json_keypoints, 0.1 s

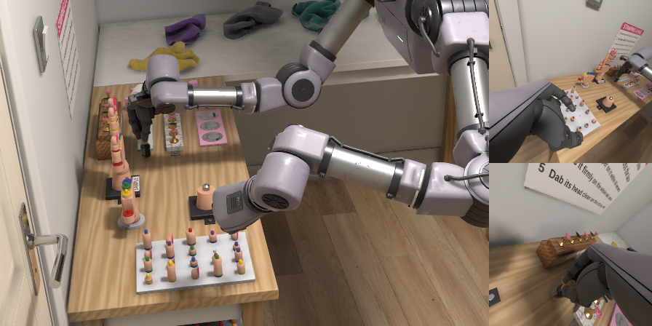R 629 -280 63, 1 -2 -100, 49 -87 2, 5, tips 15 35 124, 21 53 125, 5 58 125, -12 43 56, -28 40 51. L 441 311 182, -29 -67 -69, -96 25 16, 23, tips 15 -20 125, 23 -73 125, 5 -43 74, -11 -40 66, -27 -38 59. Base. Camera 565 1565 949, -9 -88 -47, -99 13 -5
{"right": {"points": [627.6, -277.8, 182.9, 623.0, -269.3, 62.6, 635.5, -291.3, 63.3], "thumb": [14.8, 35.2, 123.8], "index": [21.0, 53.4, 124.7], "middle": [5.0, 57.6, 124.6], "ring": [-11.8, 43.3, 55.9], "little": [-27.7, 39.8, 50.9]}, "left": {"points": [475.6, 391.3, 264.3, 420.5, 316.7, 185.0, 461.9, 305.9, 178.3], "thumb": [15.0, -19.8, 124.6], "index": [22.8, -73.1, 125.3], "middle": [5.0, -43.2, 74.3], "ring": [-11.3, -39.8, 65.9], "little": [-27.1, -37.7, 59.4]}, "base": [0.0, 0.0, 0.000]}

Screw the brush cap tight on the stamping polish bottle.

{"right": {"points": [628.5, -278.6, 183.9, 625.1, -272.2, 63.7, 634.9, -289.6, 64.2], "thumb": [15.8, 41.2, 121.8], "index": [21.0, 50.4, 123.7], "middle": [5.0, 54.6, 123.6], "ring": [-11.7, 43.4, 55.9], "little": [-27.3, 39.4, 51.0]}, "left": {"points": [475.3, 391.3, 264.3, 420.0, 316.8, 185.1, 461.9, 305.9, 178.3], "thumb": [14.3, -19.6, 123.8], "index": [22.8, -73.5, 125.3], "middle": [5.0, -43.2, 74.4], "ring": [-11.3, -39.8, 66.0], "little": [-27.4, -37.6, 59.1]}, "base": [0.0, -0.1, 0.000]}
